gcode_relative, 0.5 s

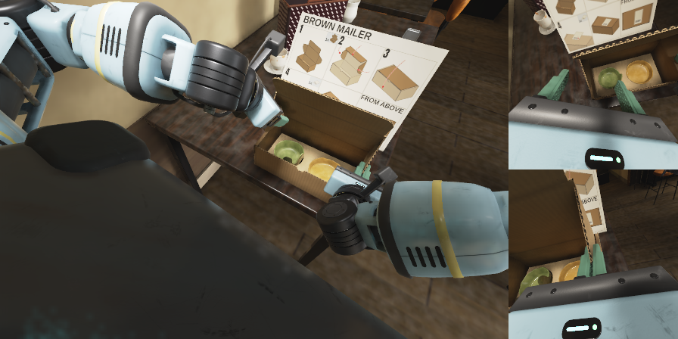R 564 -9 134, 95 2 -33, 2 -100 0, 2. L 512 229 247, 72 1 -70, -31 -89 -33, 85. Base. Head 35 57. Camera 183 40 564, 45 31 -84, 58 -82 0

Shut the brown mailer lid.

T1 G91 G1 X0.0 Y0.0 Z0.0 A0.0 B0.0 C0.0 S0.0
T2 G91 G1 X11.6 Y-10.7 Z48.4 A13.2 B5.6 C-13.7 S85.2
